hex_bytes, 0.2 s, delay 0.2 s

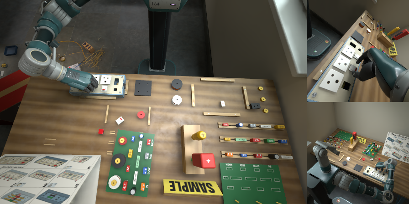R -289 597 284, 0 100 -1, 100 0 -7, 15, tips 15 25 125, 15 68 126, 6 43 75, -10 40 66, -21 39 60. Base. Camera 667, 0 95 33, 100 -1 0

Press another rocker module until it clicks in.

80580285B800800800D27800800800800800800800800800800800800800800800800800800
